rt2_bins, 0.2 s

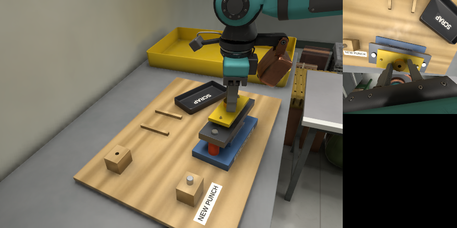R 675 73 144, 0 0 -100, 40 -92 1, 40. Camera 511 548 480, 46 -65 -60, -84 -54 -6

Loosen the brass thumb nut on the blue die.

0 128 128 128 128 128 128 194
